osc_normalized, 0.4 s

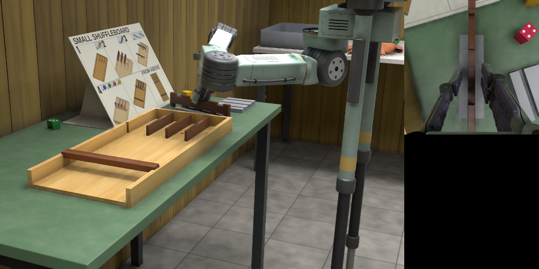R 659 -77 62, 39 -12 -91, -29 -96 0, 35. Base. Camera -140 1724 543, 38 -87 -30, -91 -41 1

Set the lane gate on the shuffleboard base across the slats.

[0.003, -0.003, -0.019, 0.000, 0.000, 0.000, 1.00, 0.000, 0.000, 0.000]
